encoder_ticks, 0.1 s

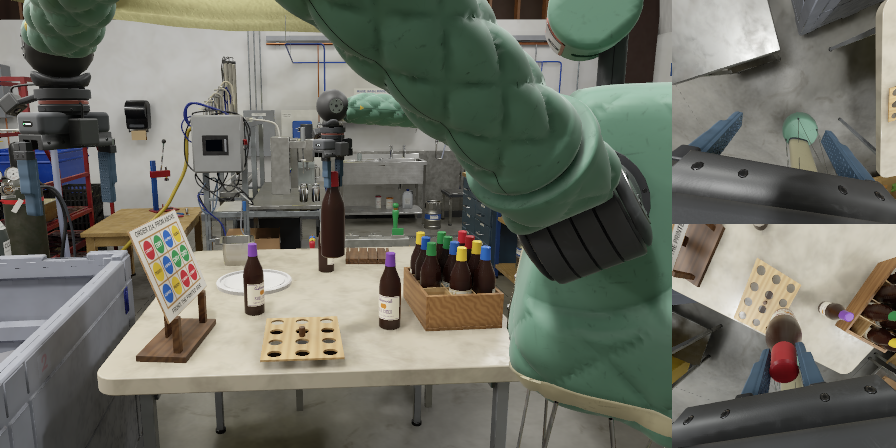R joints 112 64 -102 105 -79 94 -121, 738 -418 471, 0 0 -100, -31 -95 0, 33. L joints -29 130 30 104 123 -77 31, 726 416 546, 0 0 -100, 0 -100 0, 110. Torso joints 914. Base. Camera 54 937 667, 44 -88 -20, -90 -44 -1
3323,2776,884,3245,1145,3121,667,33,1720,3530,2394,3232,3444,1168,2401,110,914,0,0,2048

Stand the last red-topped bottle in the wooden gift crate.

3342,2854,881,3289,1137,3145,659,0,1720,3530,2394,3232,3443,1168,2401,110,914,0,0,2048
